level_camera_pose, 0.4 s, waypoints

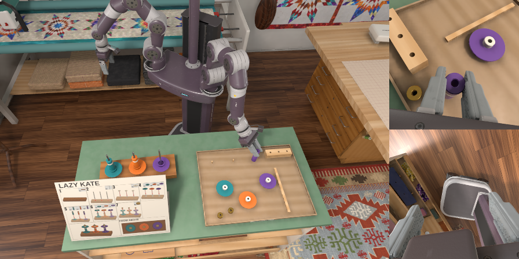R -480 990 1185, 0 100 0, 13 0 99, 94. L 344 1085 667, 56 71 -43, -60 -1 -80, 25. Base. Camera 2021, 2 80 59, 100 -2 0
R380748546500600500513500599094 L586771417556571457440499420025 B500500500

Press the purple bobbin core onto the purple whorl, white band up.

L586768417556571457440499420000
